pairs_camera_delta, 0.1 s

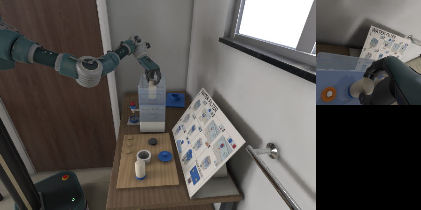R -29 -131 977, 1 87 49, 84 26 -48, 34, tips 15 22 124, 24 70 126, 6 71 125, -10 43 55, -22 42 51. Base. Camera 628, 0 -87 -49

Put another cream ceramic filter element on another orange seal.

position x=+0 y=+0 z=+0 rotation rx=-0.2 ry=-3.3 rz=-1.2 grip=-14 thumb thumb_x=+0 thumb_y=+1 thumb_z=+0 index index_x=+0 index_y=+0 index_z=+0 middle middle_x=+0 middle_y=-1 middle_z=-1 ring ring_x=+0 ring_y=+0 ring_z=+0 little little_x=+0 little_y=+0 little_z=+0 | base forward=+0 left=+0 turn_left=+0.0
